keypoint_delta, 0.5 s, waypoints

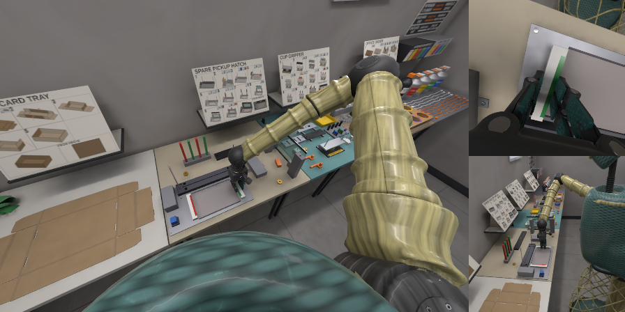R 17 721 435, 0 100 -1, -91 0 -42, 22. Base. Head -11 48. Camera 761, 0 75 67, 100 0 0

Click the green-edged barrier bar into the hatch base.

R501506499488500497509499508 B500500500
